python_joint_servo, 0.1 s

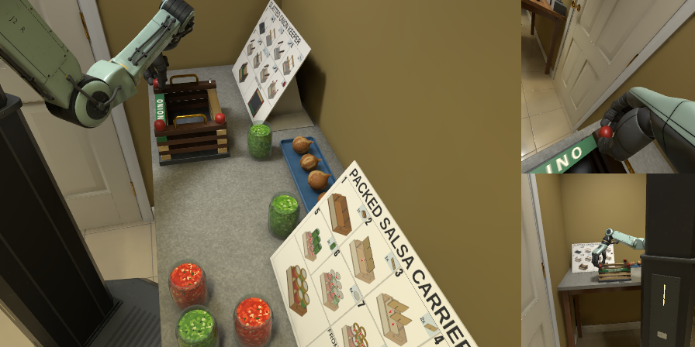R joints -87 16 91 35 -93 -66, -16 511 137, 0 1 -100, -94 35 1, 19, tips 19 36 148, 31 74 149, 8 74 149, -13 49 77. Torso joints 828. Base. Camera 674 -303 711, -28 68 -68, 91 40 2
arm.servo_j([-1.516, 0.277, 1.591, 0.617, -1.627, -1.156])
arm.gripper.move(0.019)
arm.move_thumb(0.019, 0.036, 0.148)
arm.move_index(0.031, 0.074, 0.149)
arm.move_middle(0.008, 0.074, 0.149)
arm.move_ring(-0.013, 0.049, 0.077)
torso.move(0.828)
base.move(0.000, 0.000, 0.000)

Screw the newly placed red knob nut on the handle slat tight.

arm.servo_j([-1.519, 0.278, 1.591, 0.616, -1.625, -1.154])
arm.gripper.move(0.003)
arm.move_thumb(0.022, 0.065, 0.138)
arm.move_index(0.029, 0.060, 0.145)
arm.move_middle(0.008, 0.063, 0.144)
arm.move_ring(-0.013, 0.049, 0.074)
